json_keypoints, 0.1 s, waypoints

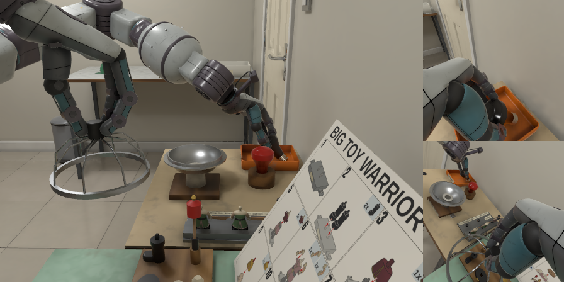R 522 78 270, 1 0 -100, 76 65 1, 14, tips 21 39 153, 30 74 155, 6 73 155. L 735 606 71, 50 -5 -87, -8 -100 1, 48, tips 22 -22 153, 30 -90 155, 6 -90 155. Camera 803 -352 416, -23 91 -34, 97 24 -1
{"right": {"points": [521.0, 77.7, 389.7, 508.7, 67.2, 269.6, 534.5, 89.0, 269.8], "thumb": [21.1, 39.3, 153.4], "index": [29.8, 74.4, 154.7], "middle": [5.8, 72.6, 154.6]}, "left": {"points": [674.9, 612.3, 174.9, 731.9, 572.3, 71.4, 737.1, 640.2, 70.5], "thumb": [22.1, -21.8, 153.5], "index": [30.0, -90.1, 154.6], "middle": [5.5, -90.5, 154.6]}}

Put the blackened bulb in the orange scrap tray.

{"right": {"points": [521.1, 77.7, 389.7, 514.1, 71.6, 269.7, 529.3, 84.5, 269.8], "thumb": [21.9, 52.5, 150.0], "index": [29.3, 64.1, 151.8], "middle": [5.6, 68.7, 152.7]}, "left": {"points": [670.9, 612.6, 170.8, 726.4, 580.4, 66.0, 730.5, 632.8, 65.3], "thumb": [22.7, -33.5, 151.8], "index": [29.2, -82.4, 153.2], "middle": [5.8, -86.3, 153.4]}}
